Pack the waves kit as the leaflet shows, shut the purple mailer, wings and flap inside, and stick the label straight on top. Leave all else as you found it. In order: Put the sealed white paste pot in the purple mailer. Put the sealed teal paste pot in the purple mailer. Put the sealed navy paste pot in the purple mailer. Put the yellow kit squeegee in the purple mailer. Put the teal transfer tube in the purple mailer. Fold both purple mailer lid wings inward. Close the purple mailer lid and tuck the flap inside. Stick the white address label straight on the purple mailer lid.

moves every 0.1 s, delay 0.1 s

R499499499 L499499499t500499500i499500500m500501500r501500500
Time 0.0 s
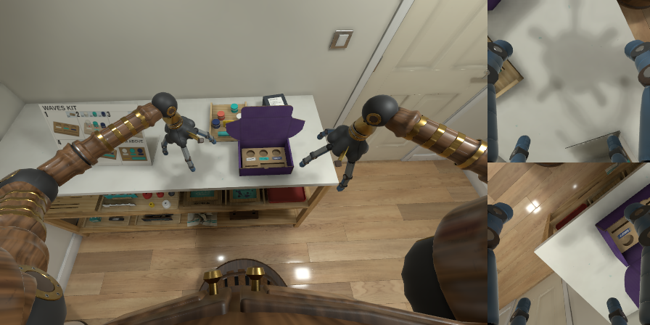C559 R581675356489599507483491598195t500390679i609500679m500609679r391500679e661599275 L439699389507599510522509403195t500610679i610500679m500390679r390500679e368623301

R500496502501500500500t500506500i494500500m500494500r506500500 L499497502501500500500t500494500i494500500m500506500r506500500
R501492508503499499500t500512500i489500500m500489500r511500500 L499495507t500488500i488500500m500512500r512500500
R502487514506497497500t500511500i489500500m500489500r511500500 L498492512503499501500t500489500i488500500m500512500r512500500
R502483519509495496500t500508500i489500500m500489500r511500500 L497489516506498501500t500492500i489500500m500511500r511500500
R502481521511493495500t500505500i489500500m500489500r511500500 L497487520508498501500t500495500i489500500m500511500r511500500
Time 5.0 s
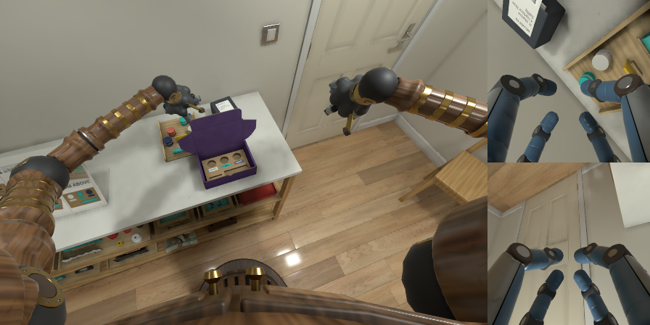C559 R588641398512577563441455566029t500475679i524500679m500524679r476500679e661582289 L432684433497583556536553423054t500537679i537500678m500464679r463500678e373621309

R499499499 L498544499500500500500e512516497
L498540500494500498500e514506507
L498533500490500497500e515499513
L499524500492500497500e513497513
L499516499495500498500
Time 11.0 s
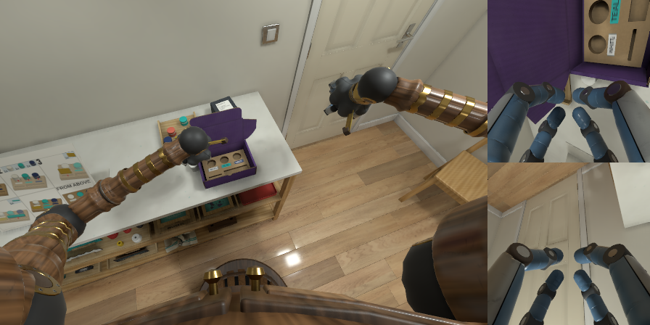C559 R587642399512577563441455567029t500475679i524500679m500524679r476500679e660582289 L448685375477585547582543462026t500523677i523500677m500477677r477500677e378645286

L498499498t500499500i499500500m500501500r501500500
L495504497500501498500t500497499i495500498m500505498r505500498
L489510496499504495500t500502501i502500501m500497501r498500501
L482515495498506491500t500509501i509500501m500490502r491500502
L477519493497508488500t500515501i516500502m500484502r484500502
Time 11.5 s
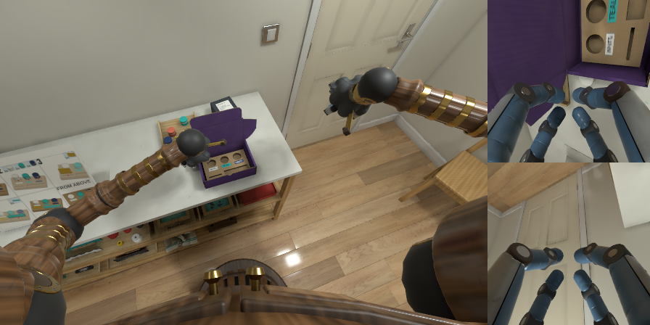C559 R587641399512577563441455566029t500475679i524500679m500524679r476500679e661582289 L446688374483587547582539459026t500523678i522500678m500478677r477500677e373646278

L475522493496509487500r488500501e472494461
L476525494496509487500e475491466
L478528496495509486500
L479530497494509486500
L483530500494508487500
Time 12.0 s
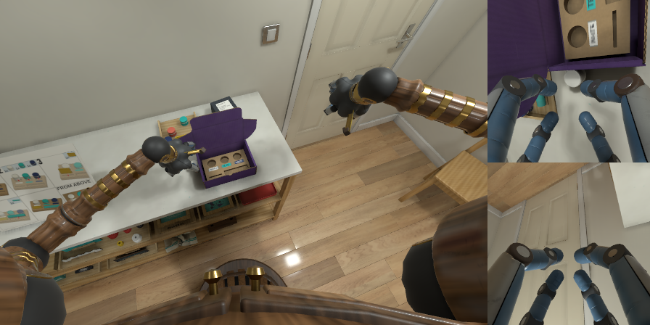C559 R588641399512577563441455566029t500475679i524500679m500524679r476500679e661582290 L436701372508591542582518445053t500537679i536500679m500464679r464500679e363643263

L488529503495507488500e493494497
L493523505497505492500
L499517505
L502510503500500499500
hold
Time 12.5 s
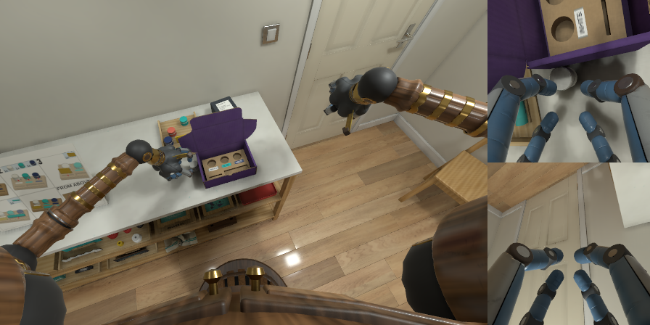C559 R588641399512577563441455566029t500475679i524500679m500524679r476500679e661582290 L432715373527591533577500436054t500537679i537500679m500463679r463500679e361641260

L500499499500500500500
hold
L499500499
L501505502
L505510506
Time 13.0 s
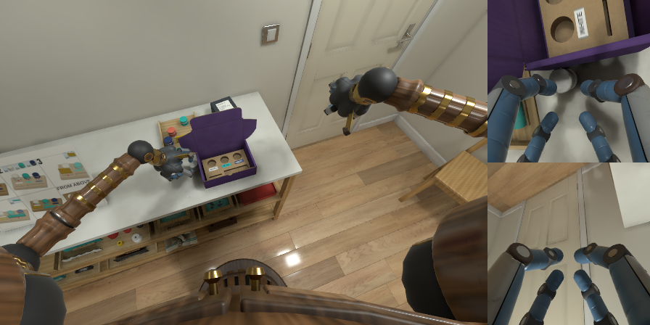C559 R588641399512577563441455566029t500475679i524500679m500524679r476500679e661582290 L432716374527591533577500436054t500537679i537500679m500463679r463500679e361642261

L505512506
L502511502
L500506499500500500500
L499504497
L498504496
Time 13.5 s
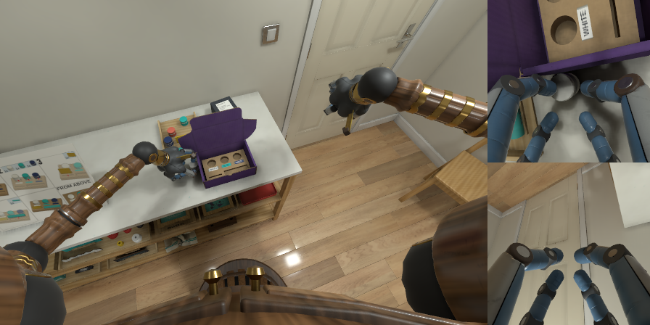C559 R588641399512577563441455566029t500475679i524500679m500524679r476500679e661582290 L434721376528590533577500436054t500537679i537499678m500463679r463500679e363644262

L497504493
L495503489i497502500
L494503485e495497492
L492503482i492503499e493496491
L492503481i490502498
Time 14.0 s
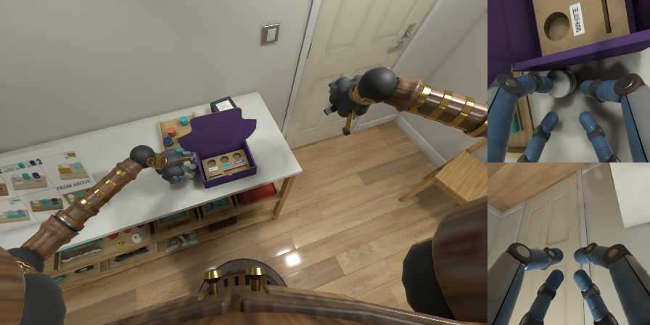C559 R588642399512577563441455566029t500475679i524500679m500524679r476500679e661582290 L432721372528590534577500436054t500537679i543499680m500463679r463500679e362644258

L492503481i489502497
L492503482i487502497
L493503484i487501496
L494503486i487501496
L495499489i487501496
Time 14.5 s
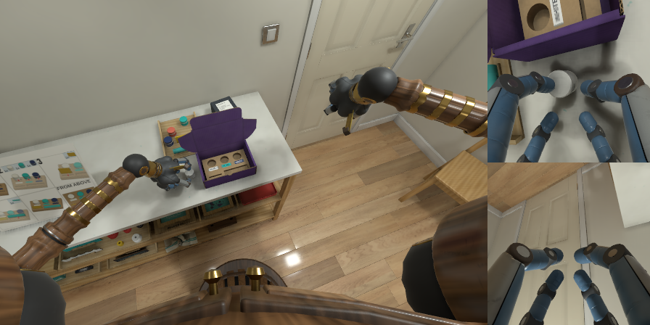C559 R588641399512577563441455566029t500475679i524500679m500524679r476500679e661582290 L428721363528590534577500436054t500537679i540500680m500463679r463500679e359642248

L496493493
L498489497i492500497
L500486499i503499501
L505489503498500501500i507499502
L509494507497500503500i508499502
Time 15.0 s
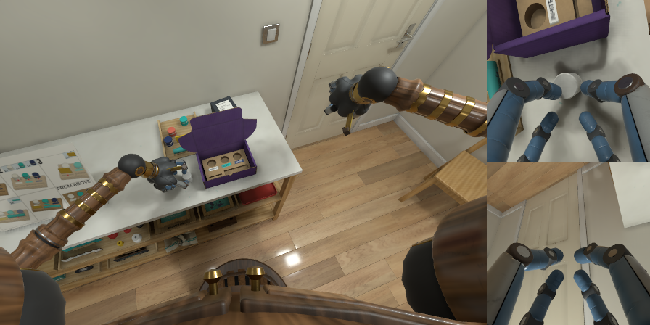C559 R588641399512577563441455566029t500475679i524500679m500524679r476500679e661582290 L428716361527591532577500436054t500537679i530501677m500463679r463500679e358641249

L511497509497500503500
L512497509497500503500e505498527
L510497508497500502500i501500501
L506498505498500502500
L503499502
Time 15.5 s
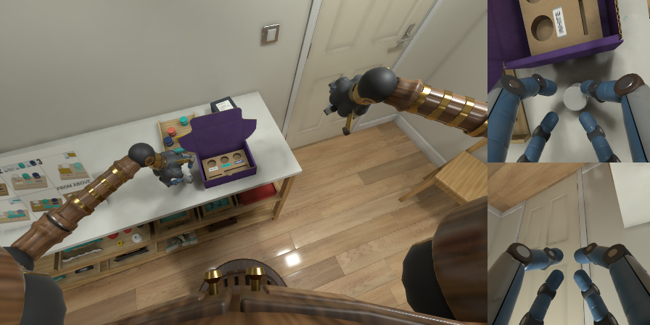C559 R588642399512577563441455566029t500475679i524500679m500524679r476500679e661582290 L433715366523594527577500436054t500537679i537500679m500463679r463500679e360641260

hold
hold
hold
L500502497
L500506495
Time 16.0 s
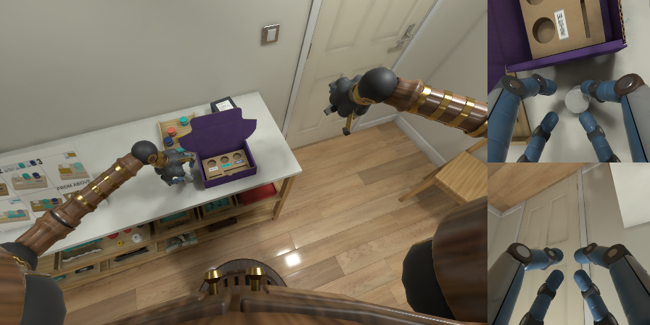C559 R588641399512577563441455566029t500475679i524500679m500524679r476500679e661582290 L434715366522594527577500436054t500537679i537500679m500463679r463500679e360641261

L499510494
L498513495
L499513497500500500500
L500511498
L500506499
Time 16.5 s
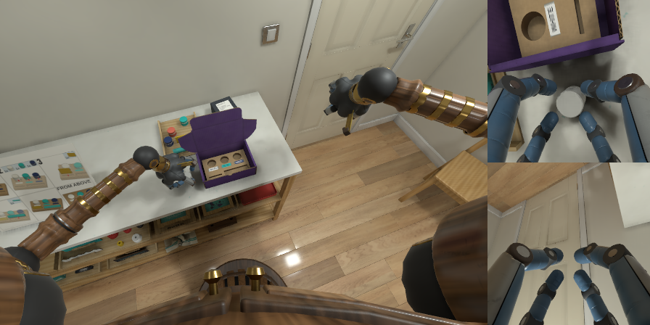C559 R588641399512577563441455566029t500475679i524500679m500524679r476500679e661582290 L434721364522594526577500436054t500537679i537500679m500463679r463500679e362643259

hold
hold
Lt500495500i494500500m500505500r506500500
Lt500489500i488500500m500511500r512500500
Lt500488500i488500499m500512500r512500499
L499500499t500498499i495500498m500504499r505500498
